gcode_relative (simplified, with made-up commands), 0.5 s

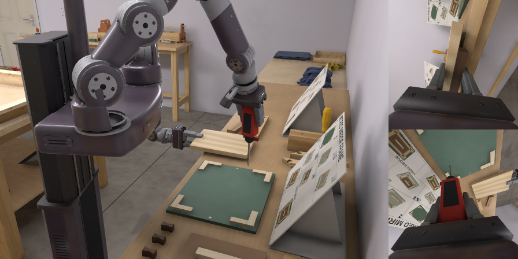R 430 79 268, 21 35 -91, -86 50 0, 46. L 236 444 15, 96 -27 0, 0 1 -100, 38. Base. Camera 361 -927 659, -10 91 -39, 99 11 0

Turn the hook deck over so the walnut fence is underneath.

T1 G91 G1 X0.0 Y0.0 Z0.0 A0.0 B0.0 C0.0 S36.0
T2 G91 G1 X-0.2 Y-0.7 Z-14.9 A-0.1 B0.1 C-0.3 S60.5
